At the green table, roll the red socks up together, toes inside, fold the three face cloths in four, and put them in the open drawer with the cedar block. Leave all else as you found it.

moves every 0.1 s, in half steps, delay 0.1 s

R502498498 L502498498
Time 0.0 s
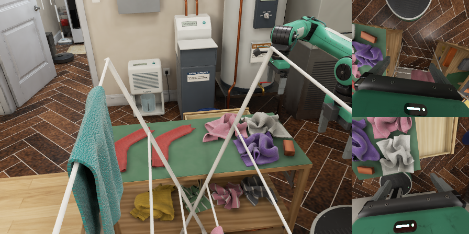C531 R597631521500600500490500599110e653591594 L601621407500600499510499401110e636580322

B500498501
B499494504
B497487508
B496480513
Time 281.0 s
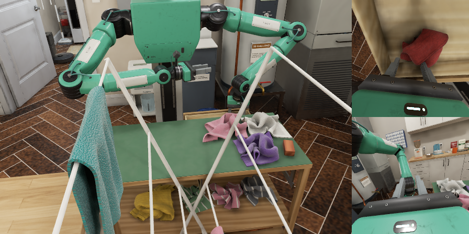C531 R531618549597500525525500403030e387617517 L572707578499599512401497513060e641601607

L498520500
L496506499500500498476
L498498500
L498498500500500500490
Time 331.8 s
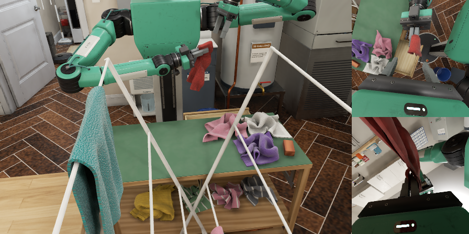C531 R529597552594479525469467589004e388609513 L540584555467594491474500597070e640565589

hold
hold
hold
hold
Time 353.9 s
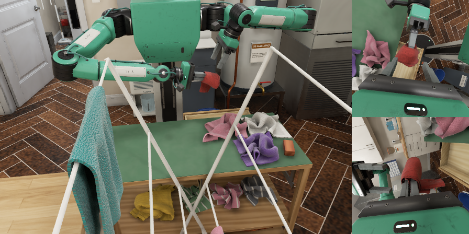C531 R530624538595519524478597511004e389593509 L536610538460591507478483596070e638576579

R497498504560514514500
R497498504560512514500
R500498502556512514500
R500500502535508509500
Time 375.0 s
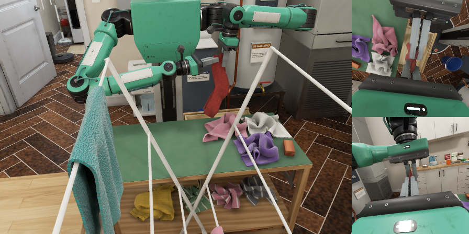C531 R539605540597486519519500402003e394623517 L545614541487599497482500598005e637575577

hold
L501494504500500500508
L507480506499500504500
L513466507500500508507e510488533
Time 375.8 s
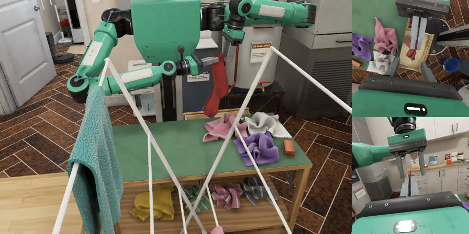C531 R539605540597486519519500402003e394623517 L549604542479598498482498598059e640573587

R498498502531496506500 L502448498505500517500
R498498500561492511500 L502452498503500517500
R498498500575490513500 L500470498502500511500
R498498502578488516500
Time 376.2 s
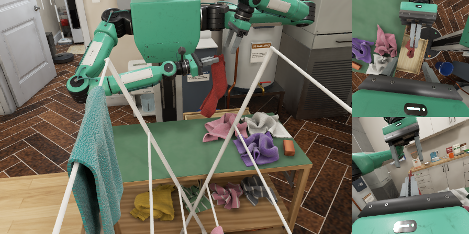C531 R539605540597486518522531408003e394624517 L551594541467594500482494598069e641572591

R498498502576488516500
R498498502576490516500
R498498502576490516500
R497498504577490514500 L497498504
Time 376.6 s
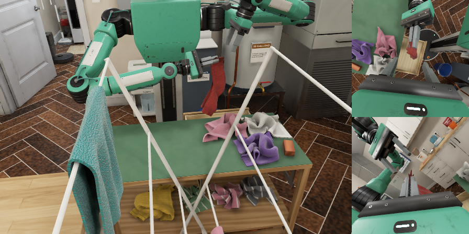C531 R539605540597486518522579443003e394623517 L551594541466594500482493598069e641572591

R498498502579488514500
R498498502577488514500
R498498502576490516500
R498498502576490516500
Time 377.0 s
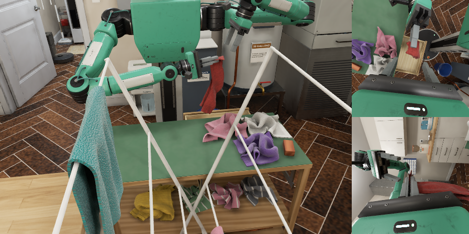C531 R539605540597486518515599499003e394624518 L551594541466594500482493598069e641572591

R500498502577488514500
R500498502577488514500
R497498504576490516500
R497498504576490516500e500502500
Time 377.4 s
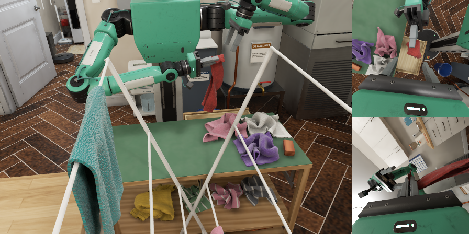C531 R540605540597486519502584555003e394625518 L551594541466594500482493598069e641572591

R499498504575490513500e504520511
R500496502572490515500e512570541
R499496506575488513500e514586552
R497496505577488514500e512550531
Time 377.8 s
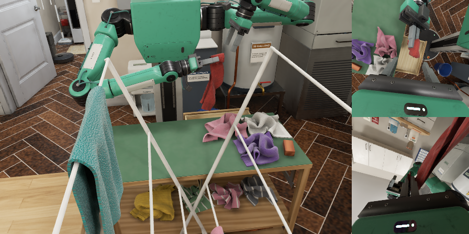C531 R539605540597486519488540591003e396635524 L551594541466594500482493598069e641572591

R499496504577490514500
R500498502576490516500
R498498502578488516500
R497496504579488514500
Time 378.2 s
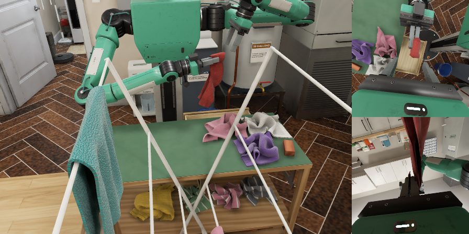C531 R540605540597486519479482596003e397640528 L551594541466594500482493598069e641572591

R497496504579490514500
R497498504576490516500e504510509
R499498504576488516500
R499498504577488514500
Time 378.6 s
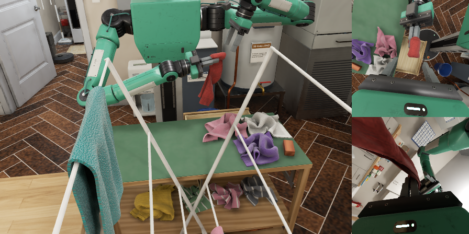C531 R539605540597486519477430567003e398643530 L551594541466594500482493598069e641572591

R498498502579490514500e506512509
R498498502574490515500
R498498502547492510500
hold
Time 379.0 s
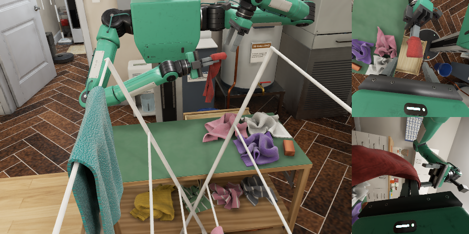C531 R539605540597486519482403518003e399646532 L551594541466594500482493598069e641572591

R497498504504500501500
hold
hold
hold
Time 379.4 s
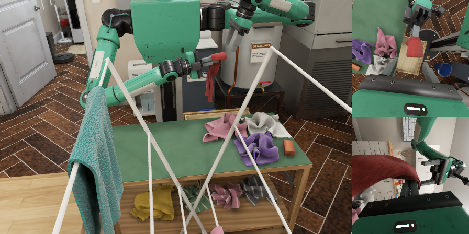C531 R539605540597486519483403515003e399646532 L551594541466594500482493598069e641572591

hold
hold
hold
hold
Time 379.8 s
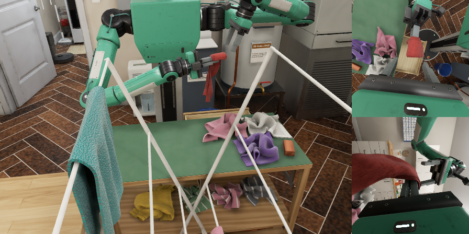C531 R539605540597486519483403515003e399646532 L551594541466594500482493598069e641572591

hold
hold
hold
hold
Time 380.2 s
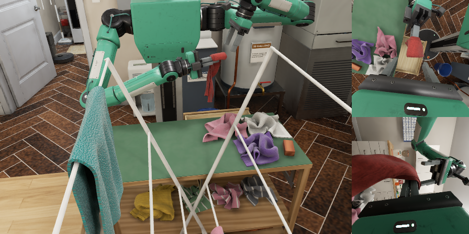C531 R539605540597486519483403515003e399646532 L551594541466594500482493598069e641572591

hold
hold
hold
hold
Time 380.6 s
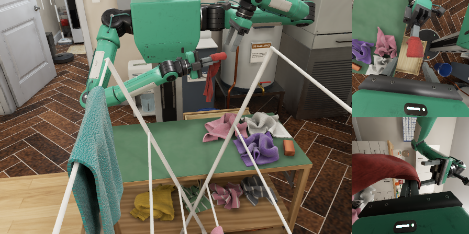C531 R539605540597486519483403515003e399646532 L551594541466594500482493598069e641572591

Re493478482
Re484448460
Re480430449
Re484424448
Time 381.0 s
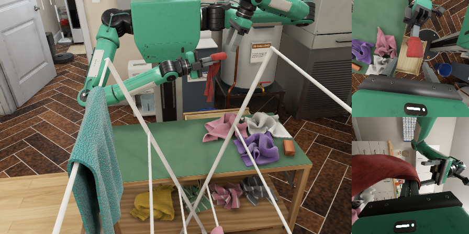C531 R539605540597486518483403515003e396637526 L551594541466594500482493598069e641572591

R498498502e488422451
R497498504e492434462
R497498504e497460477
Re500484490
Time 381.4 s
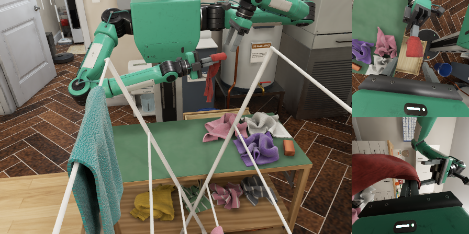C531 R539605540597486519483403515003e394624518 L551594541466594500482493598069e641572591

hold
hold
hold
hold
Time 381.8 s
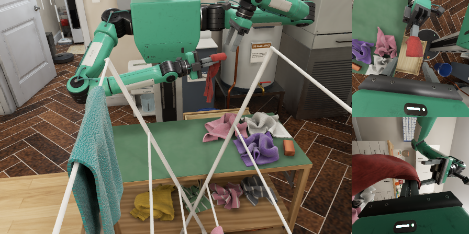C531 R539605540597486519483403515003e394624517 L551594541466594500482493598069e641572591

hold
R499498504
R499498504504500501500
R499498504527496506500
R497496504555492511500e500494498
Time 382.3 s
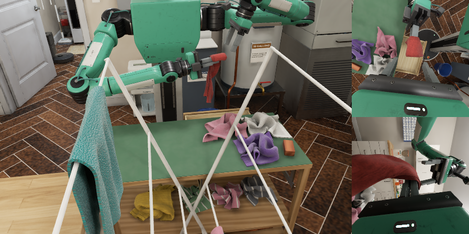C531 R539605539597486519484402511003e394624518 L551594541466594500482493598069e641572591

R497496504571490515500e501492496
R499498504572490515500e500500500
R499498504572490515500
R497498504571490515500
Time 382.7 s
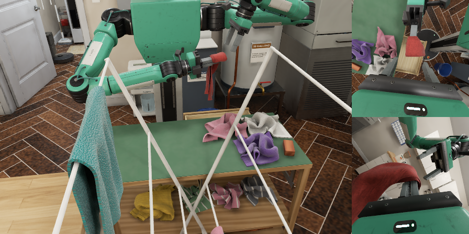C531 R540605540597486519495409460003e394622517 L551594541466594500482493598069e641572591

R497498504573490513500
R495500503569492514500
R486512497545496519500e486466487
R475524491519498524500e474430476
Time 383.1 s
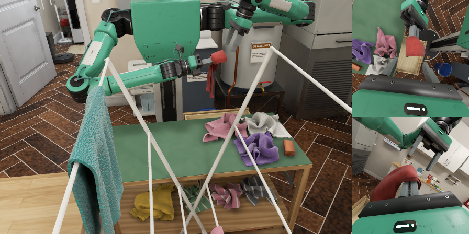C531 R539605540597487518507440420003e393619516 L551594541466594500482493598069e641572591

R468534489508498530500e469404471 L488508500502500502500
R466534489504500531500 L478518496504500503500
R468532489504500529500 L475524495504500503500
R468532487504500529500 L475524495503500505500
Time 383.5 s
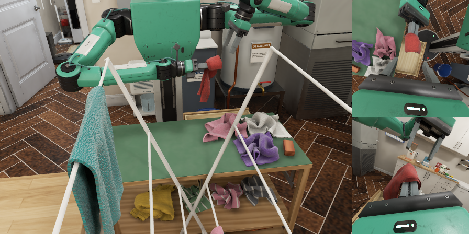C531 R533612537598506519519448417003e387598510 L548597540465594502482491598069e641573588

R468532489504498529500 L475524495503498505500
R466532489504498531500 L475524495505498505500
R466532489504500531500 L475524495505500505500
R468530489506502530500 L475522495503500507500
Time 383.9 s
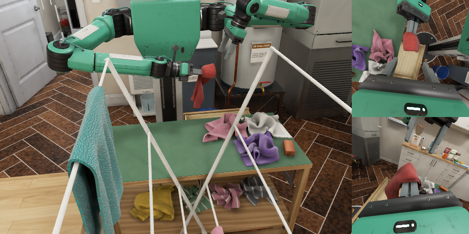C531 R526620535594527520531456416003e387575508 L543603539461592505482487598069e639575584

R477520493526508524500 L475522495503498505500e493504482
R490506500547518518500 L473524494503498505500
R497500504560524514500 L473522494503500505500
R500498502563526513500 L475522495503500505500
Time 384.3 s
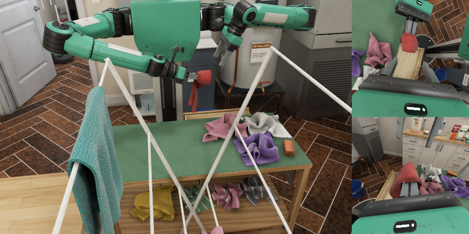C531 R523623533590537520528483406003e388567508 L537608537457590507482484597069e638577580

R500498502563528513500 L484514497
R497500504561526513500 L494504501
R497500504563526513500
R498498502562526515500
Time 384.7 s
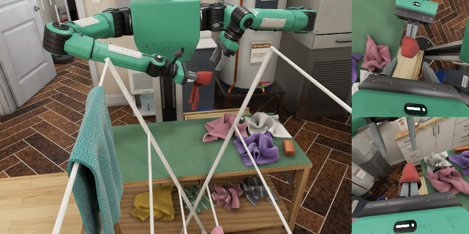C531 R523623533591537520508532406003e388568508 L535611536456589508482483597069e638578579

R498498502560526514500
R498500502563526513500
R498500502563526513500
R498498502561526513500
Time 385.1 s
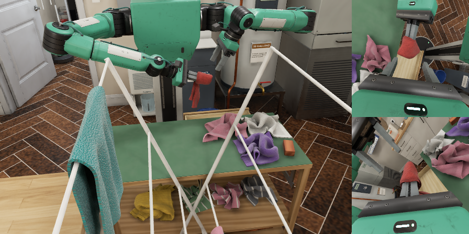C531 R523623533591537520486572432003e388568508 L535611536456589508482483597069e638578579

R497498504560526514500
R497498504560526514500
R499498504561526513500
R499500504563526513500
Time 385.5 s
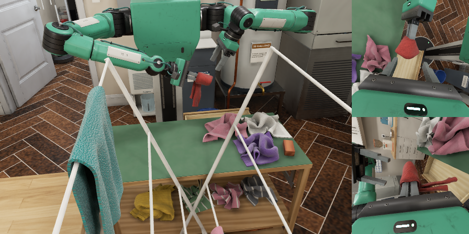C531 R523623533590537520468591475003e387568508 L535611536456589508482483597069e638578579

R498500502563526513500
R498498502560526514500
R497498504560526514500
R499498504561526513500
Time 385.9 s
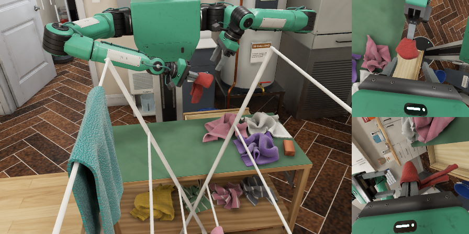C531 R523623533590537521458587526003e387568508 L535611536456589508482483597069e638578579

R499498504561526513500
R497498504558526514500
R497498504537516510500e502492500
R499498504514506503500
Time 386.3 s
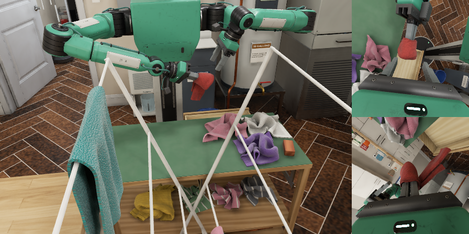C531 R523623533590538520459562567003e387569509 L535611536456589508482483597069e638578579

Re509492498
R499500506e504496499
Re506494499
hold
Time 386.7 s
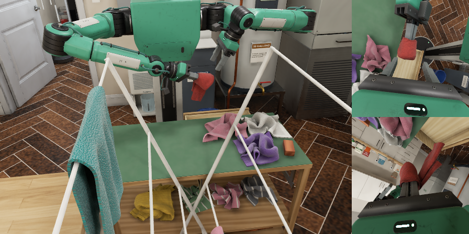C531 R523623533590538520459560569003e387569508 L535611536456589508482483597069e638578579

hold
hold
hold
R501498506e502500498
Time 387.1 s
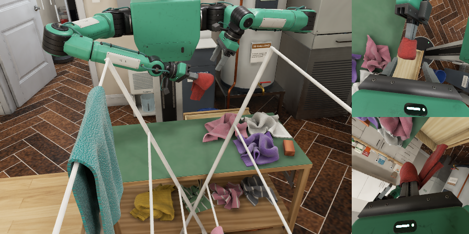C531 R523623533590538520459560569003e387569508 L535611536456589508482483597069e638577579

R500498508e498512500
Re498510500
Re504494499
hold
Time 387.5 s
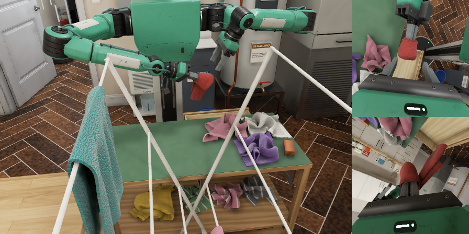C531 R523623533590538520460560569003e386571509 L535611536456589508482483597069e638577579

hold
hold
hold
hold
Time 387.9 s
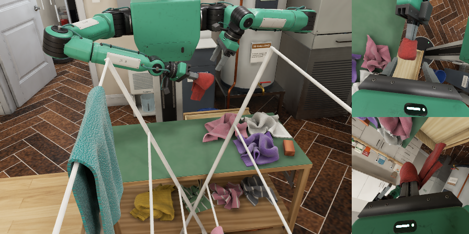C531 R523623533590538520460560569003e387571508 L535611536456589508482483597069e638577579

hold
hold
hold
hold
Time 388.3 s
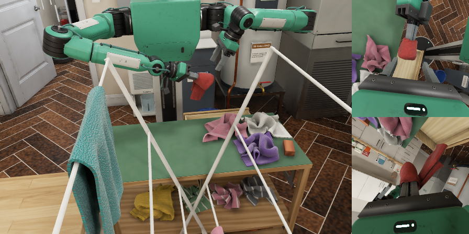C531 R523623533590538520459560569003e387571508 L535611536456589508482483597069e638577579

hold
R499500506520508504500 L495500503498498500506
R499500506539518508500 L491504502495498497512
R499498504547520510500 L491506502491498494500
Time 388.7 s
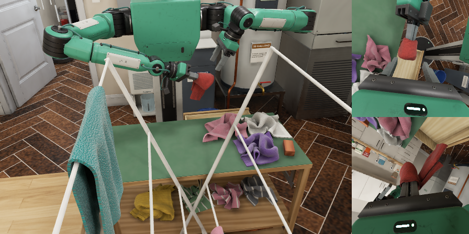C531 R523623533590538521461552576003e385574509 L535611536456590507481484597082e637577579

R497498504547520510500e487548505 L489506502491498494506e498500491
R501498506545520509500e480582510 L491506504491498496500e495498495
R499500506543520509500e481584512 L491506502491498496506
R499498504533514507500 L493502503
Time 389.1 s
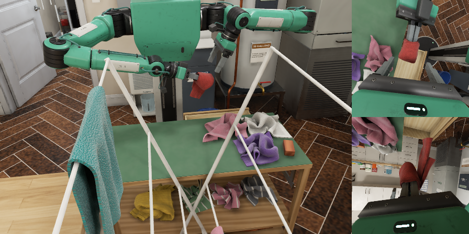C531 R523623534591537520471518594003e382588510 L533613536460591500479491597094e637577578

R499498504522510504500e497520504 L495500503496500497500
R500498502518508504500 L496502501496500497500
R501498506516506503500e499532506 L496502501496500497500
R504496509516506503500e498598522 L495500503496500499500
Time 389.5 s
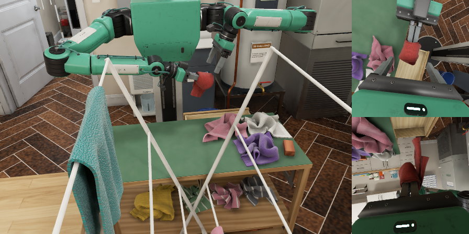C531 R523623533591537520478500598003e381592511 L532614536461592497479495598093e637577577

R499498504514506503500e495628536 L493502503496498499506
Re495580525 L491504502495498497500
R496498499 L493504503493498494500
hold
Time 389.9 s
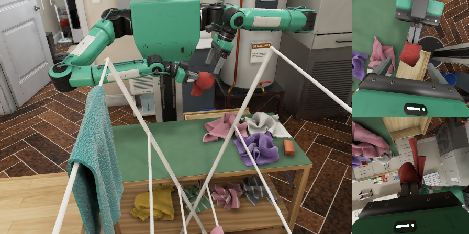C531 R523623534591537521481493598003e381610516 L531615536463593493478499598099e636577575

hold
L498498502
hold
hold
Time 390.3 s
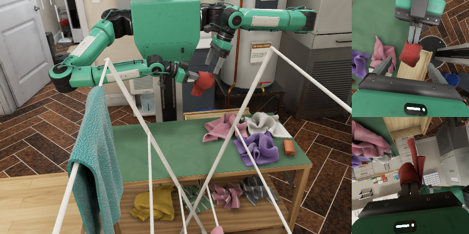C531 R523623534591537521481493598003e381610516 L531615536464593492477500597099e636577575

hold
hold
hold
R498498500
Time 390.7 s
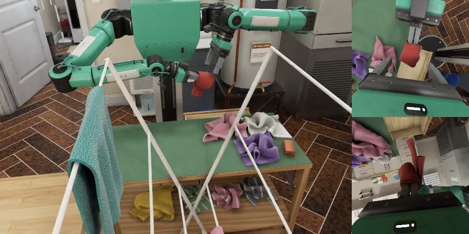C531 R523623534591537521481493598003e381609516 L531615536464593492477500597099e636577575

hold
hold
hold
hold
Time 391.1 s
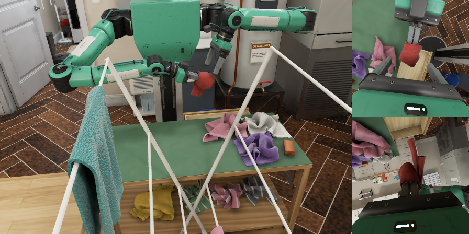C531 R523623533591537521481493598003e381609516 L531615536464593492477500597099e636577575

hold
hold
hold
hold
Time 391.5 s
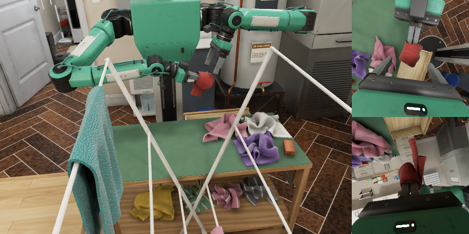C531 R523623533591537521481493598003e381609516 L531615536464593492477500597099e636577575

hold
hold
hold
hold
